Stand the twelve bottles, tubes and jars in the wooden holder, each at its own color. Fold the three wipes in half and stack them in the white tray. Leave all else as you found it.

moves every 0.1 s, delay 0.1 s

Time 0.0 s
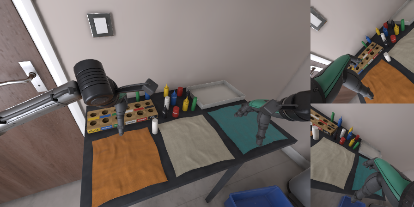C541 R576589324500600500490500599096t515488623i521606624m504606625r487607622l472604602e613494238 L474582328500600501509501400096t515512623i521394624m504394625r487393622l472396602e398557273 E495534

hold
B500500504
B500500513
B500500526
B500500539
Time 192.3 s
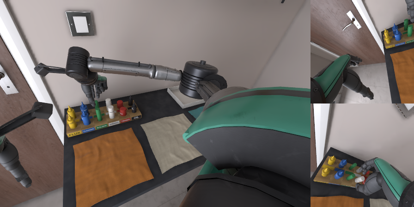C539 R447590358501600500478500598036t515521625i524572625m507572625r490540566l479539560e539549340 L425587290500600501580501440096t515512623i521394624m504394625r487393622l472396602e399562206 E450535

R516500501500484500500 L512503506
R516500500499484500500 L512503506500499500500
R517500501499484500500 L511503506500499500500e505499512
R517500501499484501500 L512503507500498500500e505498512
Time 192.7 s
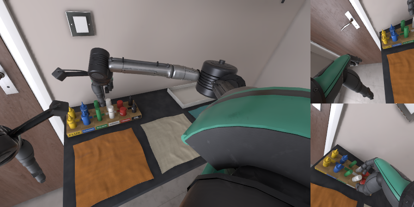C539 R453590358501600500456501590036t515521625i524572625m507572625r490540566l479539560e552547338 L430588293500600500581501442096t515512623i521394624m504394625r487393622l472396602e402563211 E450535

R517501501500484501500 L512502507
R517501501500484500500 L512502507500499500500
R516500501500484500500 L512503506e505498512
R516500501499484500500 L511503506500499500500e503494512
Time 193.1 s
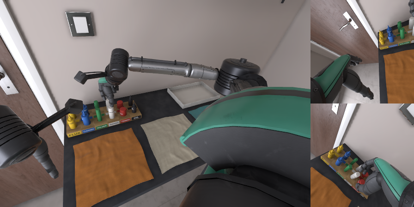C539 R460591359501600500436500577036t515521625i524572625m507572625r490540566l479539560e563543335 L435590296500600500582500443096t515512623i521394624m504394625r487393622l472396602e404563217 E450535

R516500501499484500500 L511502506500498499500e503493511
R517500501499484500500 L510502506e504493510
R517500501500484501500 L509501505500499500500e503492509
R516501500500484501500 L508502504e502493507
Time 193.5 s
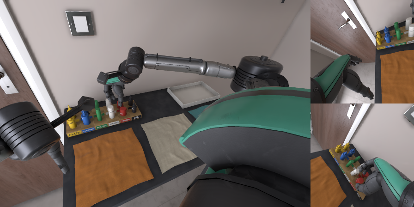C539 R468591359501600500418500557036t515521625i524572625m507572625r490540566l479539560e572539331 L440591299500600500584500445096t515512623i521394624m504394625r487393622l472396602e405559221 E450535

R515501500499484500500 L506501503e501493506
R513500501499487500500 L504501502e500492504
R509501501500491500500 Le499492503
R505500501500495500500 L501499501
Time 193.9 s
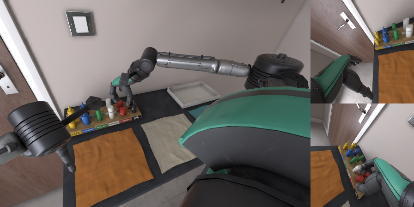C539 R473591359500600500409500542036t515521625i524572625m507572625r490540566l479539560e577537328 L442591300500600500584500445096t515512623i521394624m504394625r487393622l472396602e405556223 E450535

hold
R501499500
L500500500500499500500
hold
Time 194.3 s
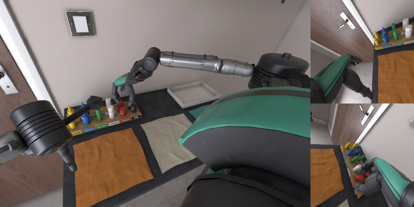C539 R474591360500600500408500539036t515521625i524572625m507572625r490540566l479539560e578536327 L442591300500600500584500445096t515512623i521394624m504394625r487393622l472396602e405556223 E450535

hold
B500500497
B500500488
B500500475
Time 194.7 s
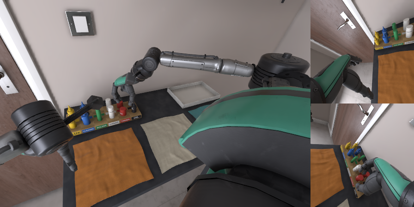C539 R474591360500600500408501539036t515521625i524572625m507572625r490540566l479539560e578536327 L442591300500600500584500446096t515512623i521394624m504394625r487393622l472396602e406556224 E450535

B500500462
B500500450
B500500440
B500500432
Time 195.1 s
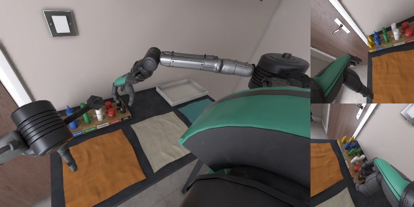C539 R474591360500600500408501539036t515521625i524572625m507572625r490540566l479539560e580536326 L442591300500600500584500446096t515512623i521394624m504394625r487393622l472396602e406556226 E450535

B500500426
B500500422
B500500422
B500500424
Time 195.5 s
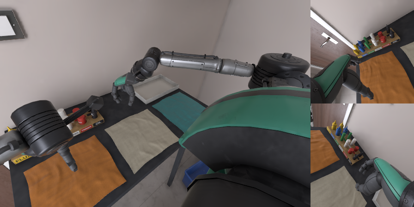C539 R474591360500600500408500539036t515521625i524572625m507572625r490540566l479539560e581536325 L442591300500600500584500446096t515512623i521394624m504394625r487393622l472396602e406556226 E450535

B500500428
B500500435
B500500444
B500500454
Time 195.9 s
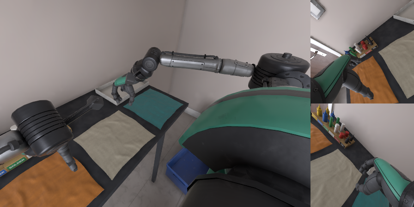C539 R474591360500600499408500539036t515521625i524572625m507572625r490540566l479539560e577536327 L442591300500600500584500446096t515512623i521394624m504394625r487393622l472396602e405556223 E450535

B500500466
B500500480
B500499493
B503492499
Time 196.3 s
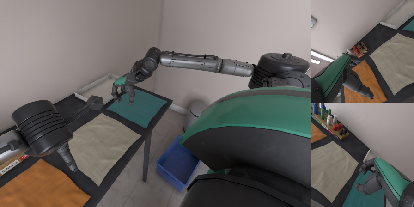C539 R474591360500600499408500539036t515521625i524572625m507572625r490540566l479539560e578536327 L442591300500600500584500446096t515512623i521394624m504394625r487393622l472396602e405556223 E450535

B507481501
L501500502 B512469500
B516458500
B519449499
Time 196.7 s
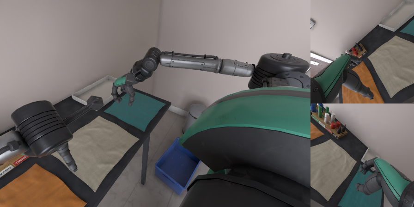C539 R474590360501600500408500539036t515521625i524572625m507572625r490540566l479539560e579536331 L442591300500600501584500446096t515512623i521394624m504394625r487393622l472396602e407556227 E450535

B521443500
B522440500
B523439500
B523440500
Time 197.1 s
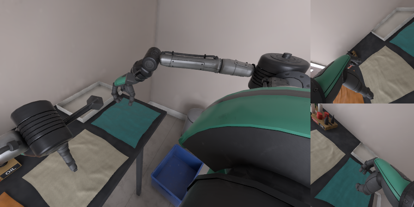C539 R474591360500600500408500539036t515521625i524572625m507572625r490540566l479539560e579536331 L442591300500600500584500446096t515512623i521394624m504394625r487393622l472396602e407556226 E450535

B521443500
B519448500
B516457499
B512467500
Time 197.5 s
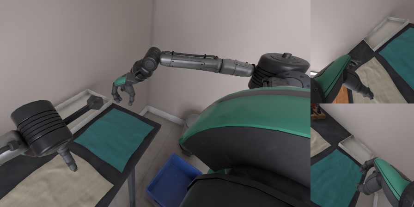C540 R474591359500600499408501539036t515521625i524572625m507572625r490540566l479539560e578536328 L442591299500600500584500446096t515512623i521394624m504394625r487393622l472396602e406556224 E450535

B508479500
B504490500
hold
hold
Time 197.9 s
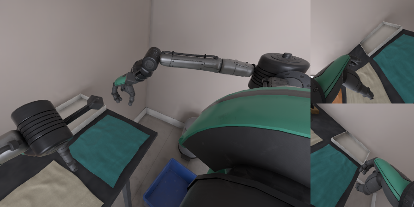C540 R474591359500600499408501539036t515521625i524572625m507572625r490540566l479539560e577536326 L442591300500600500584500446096t515512623i521394624m504394625r487393622l472396602e405556222 E450535

hold
hold
hold
E506501
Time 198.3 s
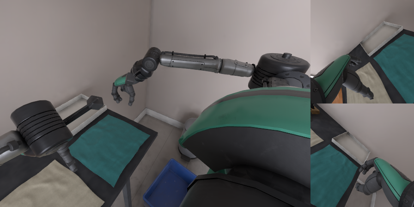C539 R474591360500600500408500539036t515521625i524572625m507572625r490540566l479539560e578536327 L442591300500600500584500446096t515512623i521394624m504394625r487393622l472396602e405556223 E450535

E528504
E560509
E594513
E616516
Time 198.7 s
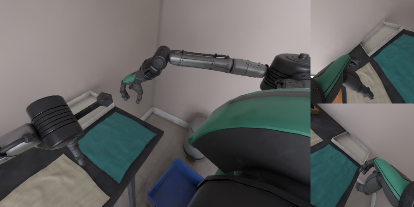C542 R500590362500600500417500556036t515521625i524572625m507572625r490540566l479539560e596535311 L458590310500600500572500431096t515512623i521394624m504394625r487393622l472396602e407555242 E461537

E621517
E608515
E578511
hold
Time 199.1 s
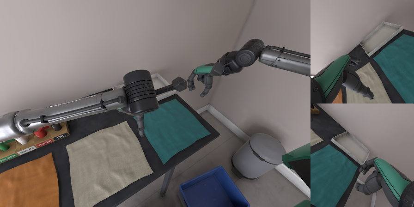C547 R556588350500600499448500585036t515521625i524572625m507572625r490540566l479539560e622533263 L496588320500600500537500407096t515512623i521394624m504394625r487393622l472396602e421553279 E485540

hold
hold
hold
hold
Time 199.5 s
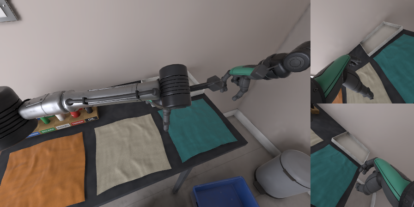C548 R569588343500600499457500590036t515521625i524572625m507572625r490540566l479539560e625533250 L505588320500600500527500404096t515512623i521394624m504394625r487393622l472396602e427552287 E491541

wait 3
Li501500500r500508501l500501501
Li502500500m501500500r500538496l502520507
Li502500500m502500500r502563471l505552498
Lr502553450l507562471
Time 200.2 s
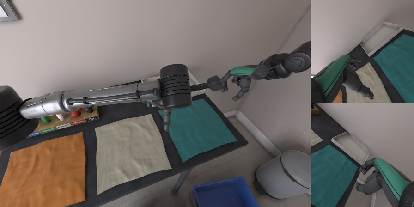C548 R569588343500600499457500590036t515521625i524572625m507572625r490540566l479539560e625533250 L505588320500600500527500404096t515512623i523395624m505394625r487434615l474420609e427552287 E491541

Lr502526452l505541452
Lr501504473
Ll500500483
hold
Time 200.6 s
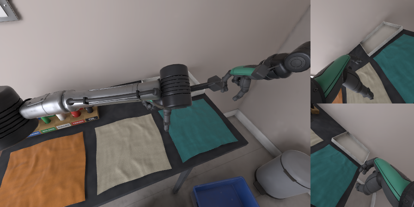C548 R569588343500600499457500590036t515521625i524572625m507572625r490540566l479539560e625533250 L505588320500600500527500404096t515512623i523394624m506394625r490460567l478462562e427552287 E491541

R500501500t500495500i499505500m500506500 L501501500t500495501i501509501m500506500r500500499l501499498
R500502500t500490500i499510500m500510500 L502502501t500489501i501514501m500511500r500500499e501496501
R500506500500501501500 L505506502t500488501i500514500m500512500e502492503
R500510500i500505500 L507509503500499499500t500487500i500511500m500512500e505493503
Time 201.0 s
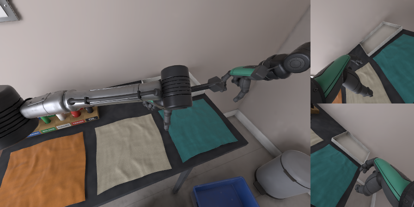C548 R569589343499600499457500590053t515513625i523581625m507581625r490540566l479539560e625533250 L506589320500600500527500404081t515502624i524408625m506404625r490460566l479461560e427551287 E491541

R500514500499502501500 L510514504500499498500t500488500i500505500m500512500e508500502
R499517501499502501500 L513516506501498498500t500494500i500506500m500510500
R499521500500502502500 L515518506t500494500i500505500m500505500
R499521500500502502500 L515518506501499498500i500502500m500501500
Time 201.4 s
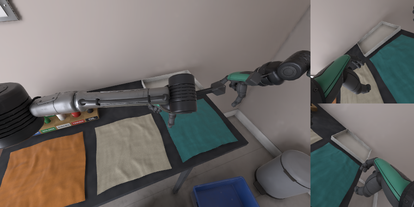C548 R568596343497600499460500592056t515511625i523582625m507582625r490540566l479539560e624534251 L512595322502600501529500404061t515492624i524416625m506416625r490460566l479461560e432552288 E491541

R500521500500503502500 L515519506501499498500t500487499i500505500m500505499r500500498l500500498
R499521501500503502500 L514519506501498498500t500499500i500501500m500501500r500500499l500500499
R499522500 L514519505500498498500t500501500r500500501
R499522500499501501500 L513519506501498498500r500500501l500500501
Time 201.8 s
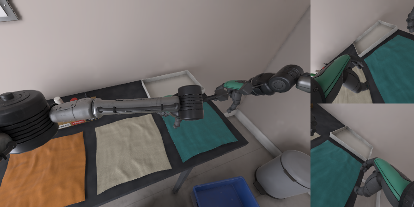C548 R568605344495600498463500593056t515511625i523582625m507582625r490540566l479539560e624536253 L518604325505600501531500405053t515487624i524419625m506418625r490460565l479461559e438556287 E491541

R500521500 L511521505
R500521500500501501500 L508523503e508507498
R500519500 L505522502500500499500e505510496
R500516500 L502520500e502513495
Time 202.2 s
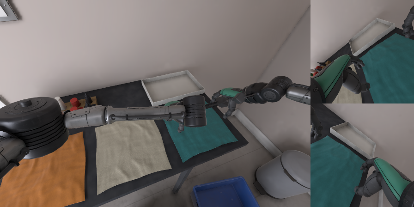C548 R568614344493600498464500593056t515511625i523582625m507582625r490540566l479539560e623538255 L522613326506600502532500405055t515488624i524418625m506417625r490460566l479461560e442560286 E491541

R500511500 L500515500
R500508499 L499510500
R500504500 L500505500
hold
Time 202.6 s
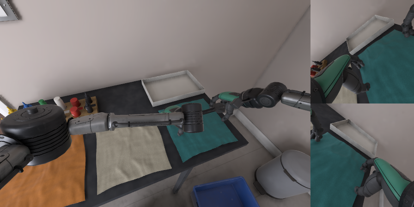C548 R568618344493600498464500593056t515511625i523582625m507582625r490540566l479539560e623540256 L522618327506600502532500405055t515488624i524418625m506417625r490460566l479461560e442563285 E491541

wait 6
L499499500
R499499499
hold
hold
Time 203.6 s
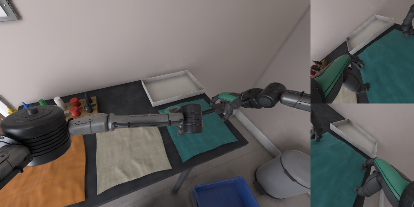C548 R568618344493600498464500593056t515511625i523582625m507582625r490540566l479539560e623540256 L522618326507600502532500405055t515488624i524418625m506417625r490460566l479461560e442563285 E491541

hold
R500503500 L500502500
R501505500 L500505500
R501508500500501500500 L500508500
R500509501 L500509500
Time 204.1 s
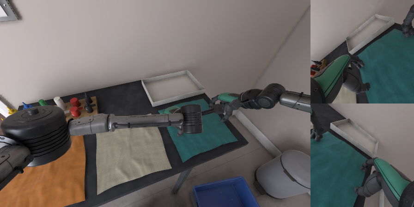C548 R568619344493600498464500593056t515511625i523582625m507582625r490540566l479539560e623540256 L522619327506600502532500405055t515488624i524418625m506417625r490460566l479461560e442564285 E491541

R499508501 L500509500
R500506500 L500507500
L499503500501499500500
R500501500
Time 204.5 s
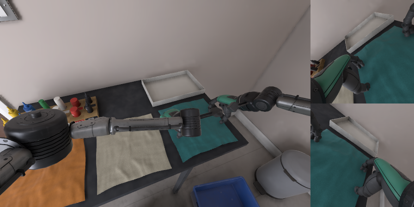C548 R568622344493600498465500594056t515511625i523582625m507582625r490540566l479539560e622541257 L522622327506600502532500405055t515488624i524418625m506417625r490460566l479461560e442565284 E491541

R500500500 L500500500500500500500
L500500500
hold
hold
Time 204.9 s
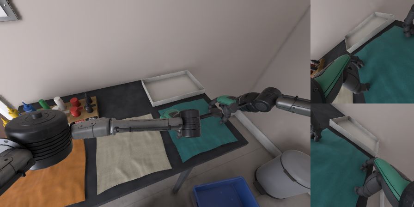C548 R568623344493600498465500594056t515511625i523582625m507582625r490540566l479539560e622541257 L522623327506600502532500405055t515488624i524418625m506417625r490460566l479461560e442565284 E491541

R500501500 L500501500
R500502500 L500502500
R499503500 L500503500
R499503500 L500504500m501500500
R500504499
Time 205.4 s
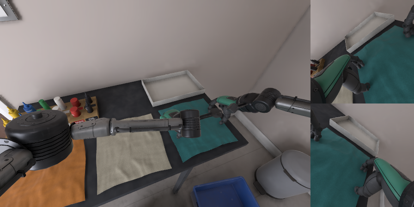C548 R568623344493600498465499594056t515511625i523582625m507582625r490540566l479539560e622542257 L522623327506600503532501405055t515488624i524418625m506418625r490460566l479461560e442565284 E491541

R500504499m500501501
L501502499
L501503499m500500501
hold
Rm500502501 Lm500500502
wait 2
Rm500502502
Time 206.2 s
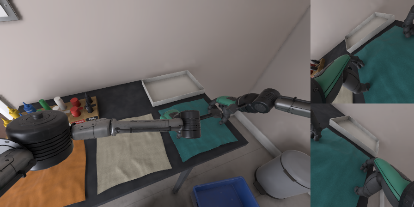C548 R568623345493600499465499594056t515511624i523582625m506581625r490540566l479539560e622542258 L522623327506600504533502405055t515488624i524418625m506418625r490460566l479461560e443565284 E491541

Rt501500500
hold
Rm500503501
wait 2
R500504499499500500500 L501504500500500500500
R500504499500500500500m500504501
L500503499500500500500m501499501
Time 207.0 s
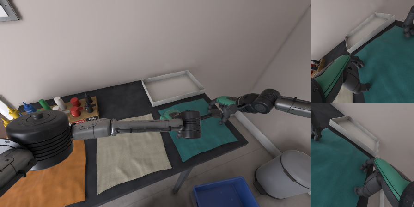C548 R568623345493600500465498594056t515511624i523582625m506582625r490540566l479539560e623542257 L522623327506600505533503406055t515488624i524418625m506418625r490460566l479461560e443566284 E491541

R500504499501500500500 L500503499500500500500
R500504500501500501500t500499500 L501504500501500500500
L501504500
Lt500501500m500499500
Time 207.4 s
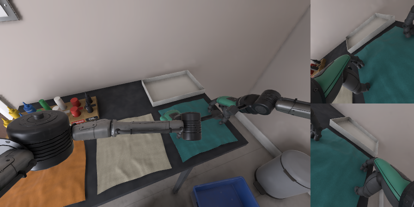C548 R568623345493600501465497594057t515511624i523582625m506584626r490540566l479539560e623541257 L522623327506600506533504406055t515488624i524418625m507418626r490460566l479461560e443566284 E491541

Rm501500500 L500503500
hold
R501504499 Lt500501501
Rm500499500 L500504500
hold
Lm500500499
Rm500498499 Lt501502500
hold
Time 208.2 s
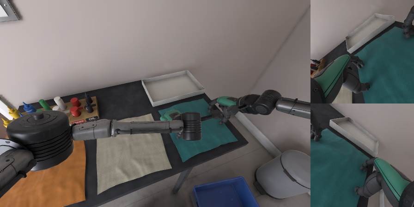C548 R568623344492600501465497594056t515512624i523582625m507582625r490540566l479539560e623541257 L522623327506600506533503406055t515488625i524418625m506417625r490460566l479461560e443566284 E491541

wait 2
R500504500 L500504500499500500500t501503500
R500504500499500499500
R500505500 L500504500
Rt501499500
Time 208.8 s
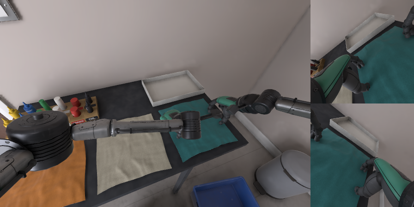C548 R568623344493600500465498594056t514511624i523582625m507582625r490540566l479539560e622542257 L522623327506600504533502405055t515488624i524418625m507418625r490460566l479461560e443566284 E491541

Rt501500501 Lm500500501
L500505500
Rt502500501m500501501
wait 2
Lm499499501
L500505499t502502500
Rt502499500
L500505499499500500500
hold
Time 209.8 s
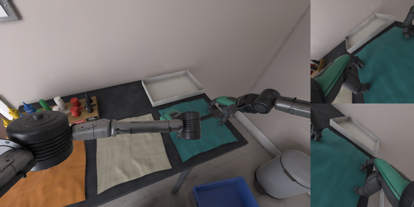C548 R568623345493600500465498594056t515511625i523582625m507582625r490540566l479539560e622542257 L522623327506600505532503405056t516489624i524418625m506418625r490460566l479461560e443566284 E491541

Rm499501500
Rt501502500i500497500m500497500 Lt500498500i500503500m500502500
Rt501504500i500495500m500495500 Lt500495500i500505500m500505500
L500504500i500505500
R501504499i500495500m500495500 Li500505500
Ri500495500m500495500 Lt500495500i500505500m500500501
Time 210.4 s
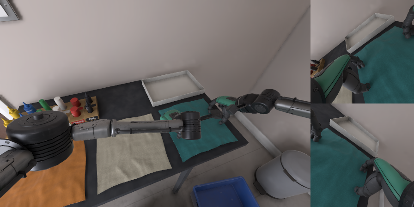C548 R568623345493600500465498594053t514511625i523577625m507580625r490540566l479539560e622542257 L522623327506600505532502405052t515488624i524423625m506418625r490460566l479461560e443566284 E491541

Rt501505500i500495500m500495500 Li500505500m500499500
R501505500i500495500m500495500 Lt500495500i500505500
Ri500495500m500494500 Lt500495500i500505500
Rt500501500i500495500 Li500505500
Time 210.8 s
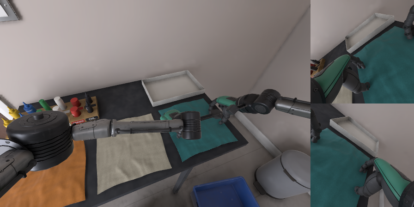C548 R568623345493600500465498594048t515512625i523571625m507578626r490540566l479539560e622542257 L522623327506600505532502405048t515486624i524429625m506417625r490460566l479461560e443566284 E491541

R501505499499500500500i500495500m500499500 Lt500495500i500505500
R501505499i500495500 Li500505500
Ri500495500 Lt500494500i500505500
Ri500495500 Li500505500
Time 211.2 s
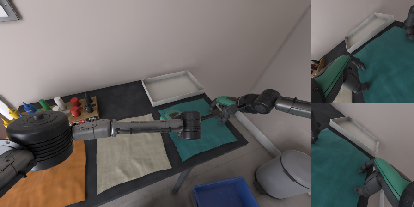C548 R568623345493600500465498594044t515512625i523564625m507578626r490540566l479539560e622542257 L522623327507600504532502405044t515486625i524436625m506417625r490460566l479461560e443566284 E491541

Ri500495500 Lt500499500i500505500
Ri500495500 Li500505500
Ri500495500 Li500505500
Ri500495500 Li500505500
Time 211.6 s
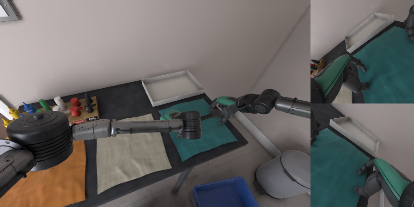C548 R568623345493600500465498594042t515512625i524558626m507578626r490540566l479539560e622542257 L522623327507600504532502405042t515486625i524442626m506417625r490460566l479461560e443566284 E491541

Ri500494500 Li500506500
Ri500494500 Li500506500
Ri500494500 Li500506500
Ri500494499 Lt500497500i500505499
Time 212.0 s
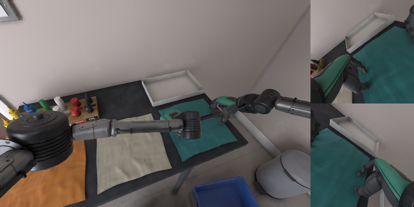C548 R568623345493600500465498594039t515512625i524552626m507578626r490540566l479539560e622542257 L522623327507600504532502405038t515486625i524448626m506417625r490460566l479461560e443566284 E491541

Rt501514499i498494498m499494499r500500499l500500499 Lt500486498i498506497m500506499r500500499l500500499
Rt502526496i497491496m499488497r500500497l500500497 Lt501474495i497509496m500512498r500500497l500500497
Rt503535491i496488494m499483495l501500497 Lt502466491i496511494m500516497l501500497
Rt503534491i497490495m500486496r500500497 L499504501t503472492i497510496m500513498r500500497
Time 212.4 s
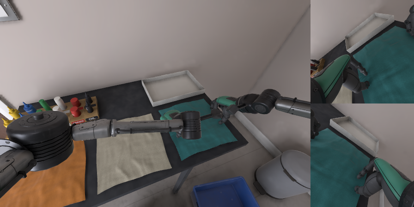C548 R568623344493600499465499594021t515521624i521542623m506570624r490540564l479539558e622542258 L522623327506600504532502405015t515471622i522458622m506424624r490460564l478461558e443566284 E491541

Rt502521493i498493497m500490498r500500497l501501497 Lt502482494i497509496m499511498r500500497l501499498
Rt500491503i502505502m500506504r500500503l500500503 L500502499t503484495m499508499r500500497l500500498
R500500500m500503505 L500500500t501507503i502497501m500493503r500500504l500501503
R500500500m500501503 Lt501503503
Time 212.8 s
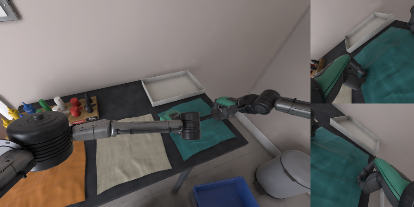C548 R568624344493600499465498594005t515534622i522544624m506562623r490540564l479539557e622542257 L522624327506600504532502405001t514462621i522456623m505436622r490460561l479460555e443566284 E491541

Lt501501503
Rm500497501 Lt501498502
Rm500497501 Lt501497501
Rm500496501 Lt501495500
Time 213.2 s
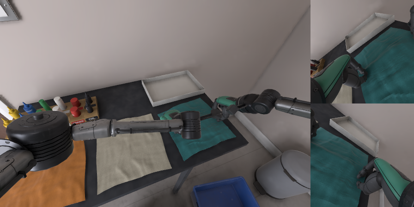C548 R568623345493600500465498594013t515525624i524547624m506560625r490540566l479539560e622542257 L522623327506600504532502405007t514464625i523455624m506427625r490460566l479461559e443566284 E491541

R501502499t500508499m500498499 L499501501t501495500
R500499498499499500500t501520496i498495498m500493497r500501498l500500498 L499498501500498501500t501494500
R500495499499498499500t503529491i496490496m500488494r500500497l500500497 L500495501500496501500t501493500
R500489500499497499500t500499502i501501501m500498501r500500501l500500501 L501490500500496501500t501492499
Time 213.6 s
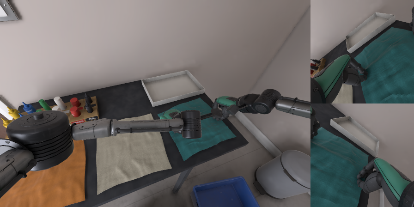C548 R568623344494600499464499593000t515539622i522546624m506553623r490540564l479539558e622541256 L522622327505600504535502406006t514461626i523454624m506426625r490460566l479461559e443566284 E491541

R500488500500497499500t500497503m500500503r500500502l500500502 L501488499500496501500t501492499
R499489500500497499500t501498502m500501503 L500489499500496501500t502489496i499504499m500504499r500500499
R499492500t501504501i500502501m500496501 L500493500500497501500t503479491i497509496m500509498r500500497l500499498
R500496500500499500500t500506500i500503501m500497500 L500496501t505468485i495514493m500515495l501500497
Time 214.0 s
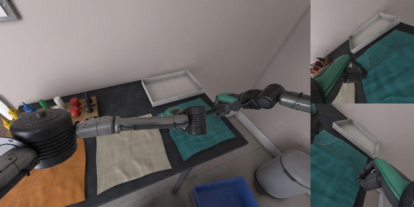C548 R568618344495600499460499592000t515537624i524548625m506552625r490540566l479539560e623540256 L522618327504600504540502408000t513453624i524453625m506430624r490460565l479461559e445564284 E491541

Rt500506500 Lm500512496r500500497l501500497
Rt501509497i499498499m500496498r500500499l500500499 Lt505484491i497507496m500507498r500500497l501499498
Rt502512496i498496498m500494497r500500497l501500497 Lt504493497i499503498m500502500r500500497l500500498
Rt501504498i500499499m500498499 Lt503502501i501499499m500498501r500500497l500500498
